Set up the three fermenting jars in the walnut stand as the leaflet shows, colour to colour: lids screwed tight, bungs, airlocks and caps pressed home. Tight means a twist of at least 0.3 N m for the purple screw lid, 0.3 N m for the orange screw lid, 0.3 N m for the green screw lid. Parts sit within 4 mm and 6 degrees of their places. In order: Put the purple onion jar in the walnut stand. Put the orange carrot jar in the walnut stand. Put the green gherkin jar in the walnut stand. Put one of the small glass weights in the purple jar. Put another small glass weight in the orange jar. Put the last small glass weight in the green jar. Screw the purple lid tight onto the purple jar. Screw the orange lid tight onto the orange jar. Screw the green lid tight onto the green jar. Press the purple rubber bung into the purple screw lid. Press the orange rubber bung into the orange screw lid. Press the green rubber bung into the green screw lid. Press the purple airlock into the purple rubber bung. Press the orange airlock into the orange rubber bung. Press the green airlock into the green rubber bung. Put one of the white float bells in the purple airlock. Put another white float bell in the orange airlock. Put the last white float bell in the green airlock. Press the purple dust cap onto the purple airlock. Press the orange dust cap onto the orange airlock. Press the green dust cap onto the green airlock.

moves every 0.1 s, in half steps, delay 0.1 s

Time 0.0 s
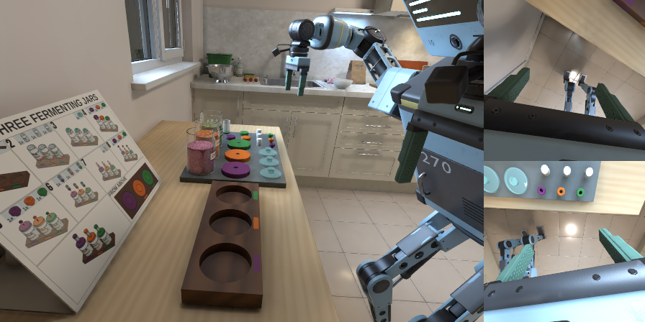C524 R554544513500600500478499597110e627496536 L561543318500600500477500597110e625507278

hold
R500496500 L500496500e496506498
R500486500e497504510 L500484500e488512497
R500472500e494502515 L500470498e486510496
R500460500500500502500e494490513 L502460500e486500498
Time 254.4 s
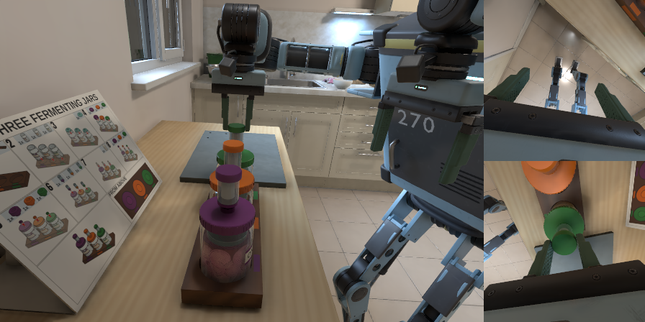C524 R499548399500600500400500505040e518509471 L567542345500600500464500593110e597487273

R500520500
hold
hold
R500514502
R500508502
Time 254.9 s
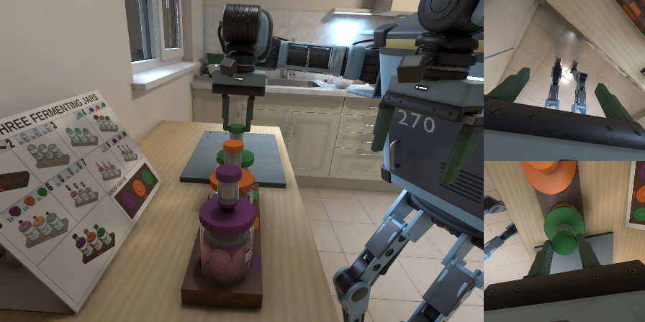C524 R499548399500600500400500505040e518509472 L567542345500600500464500593110e597487273

R500502500
R500498500
hold
hold
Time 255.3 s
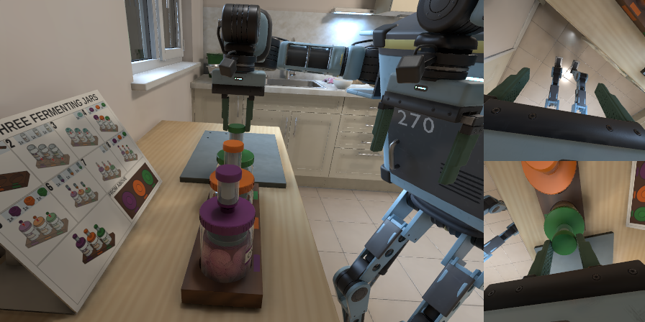C524 R499548399500600500400500505040e518509472 L566542345500600500464500593110e597487273

R500498500500500500513
hold
hold
hold
R500492500
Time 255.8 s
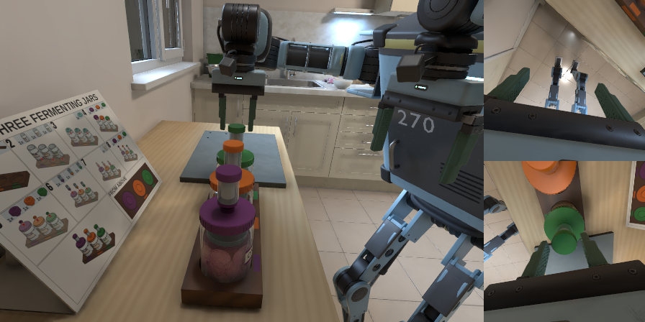C524 R499548399500600500400500505053e518508472 L566542345500600500464500593110e597487273

R500476502
R505464511
R511460528e509470527
R518464549e516462548
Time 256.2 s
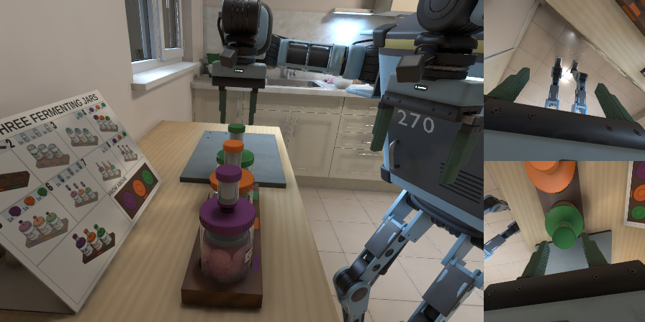C524 R500542400500600500400500504053e519504474 L566542345500600500464500593110e597487273

R528468568
R534476583
R535482587
R533490587
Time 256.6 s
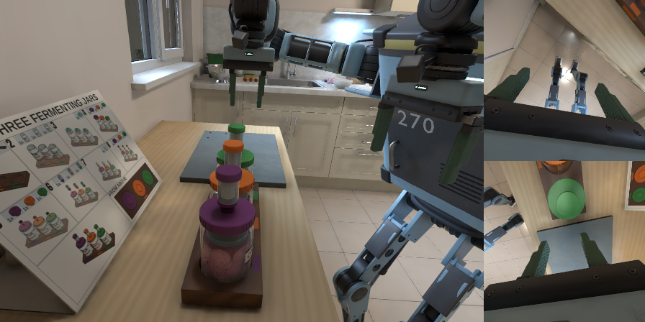C524 R506536416500600499400500505053e525502490 L566542345500600500464500593110e597487273

R532496583
R527500572
R522500553
R514502532
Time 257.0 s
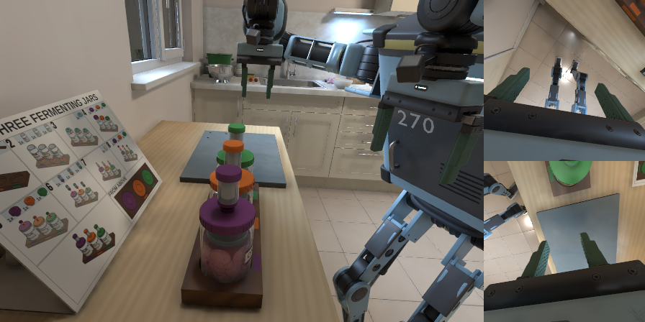C524 R512535433500600499400500504053e533504504 L566542345500600500464500593110e597487273

hold
hold
hold
R500500500
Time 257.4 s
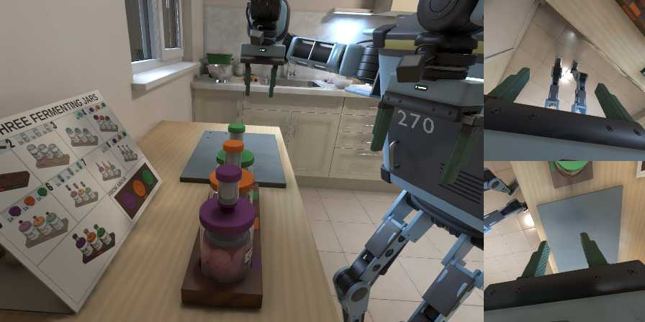C524 R514535435500600499400500504053e534504506 L566542345500600500464500593110e597487273

hold
hold
hold
hold
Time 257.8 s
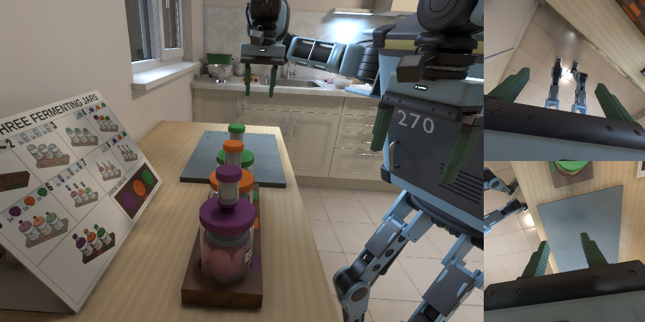C524 R514535436500600499400500504053e534504506 L566542345500600500464500593110e597487273

hold
hold
hold
hold
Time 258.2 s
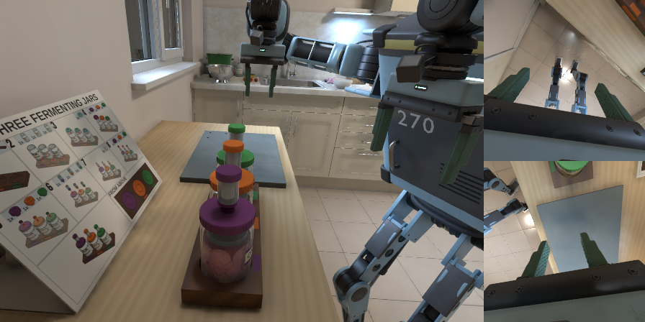C524 R514535436500600499400500504053e534504506 L566542345500600500464500593110e597487273

done
